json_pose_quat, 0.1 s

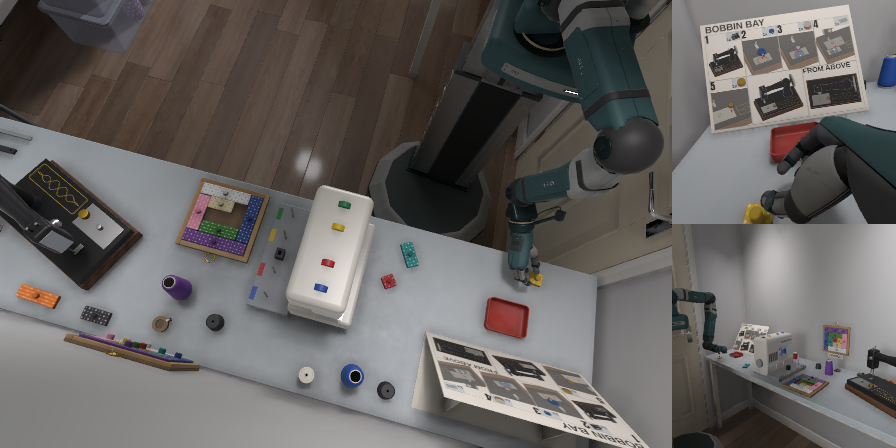R 462 248 55, 22 71 -66, 95 -30 0, 13, tips 16 27 124, 15 67 125, 6 44 74. Base. Camera 893 -213 1141, -32 -7 -94, -35 93 5
{"arm": {"position": [0.462, 0.248, 0.055], "rotation": [0.242, -0.736, -0.539, -0.330], "gripper": 0.013, "thumb": [0.016, 0.027, 0.124], "index": [0.015, 0.067, 0.125], "middle": [0.006, 0.044, 0.074]}, "base": [0.000, 0.000, 0.000]}

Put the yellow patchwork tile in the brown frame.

{"arm": {"position": [0.450, 0.269, 0.050], "rotation": [0.251, -0.722, -0.558, -0.324], "index": [0.015, 0.066, 0.125]}, "base": [0.000, 0.000, 0.001]}
